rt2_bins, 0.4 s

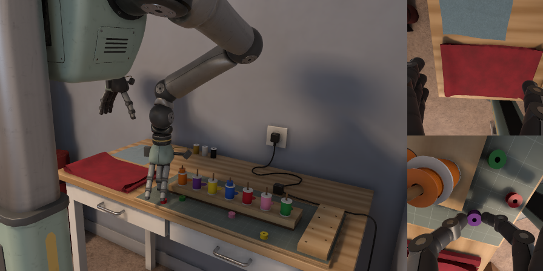R 344 -9 37, -2 -2 -100, -90 -43 2, 16, tips 0 -19 145, 23 93 137, 0 15 147, -23 96 135. L 480 319 213, 0 0 -100, 0 -100 0, 126, tips 0 76 145, 23 -74 147, 0 -74 147, -23 -74 147. Base. Camera -423 -632 501, 82 50 -28, 53 -85 3

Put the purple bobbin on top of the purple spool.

0 135 112 179 128 130 90 251 128 127 128 128 127 129 128 130 129 128 130 126 128 128 128 128 128 128 0 128 128 128 128 128 128 128 128 128 128 128 128 128 128 128
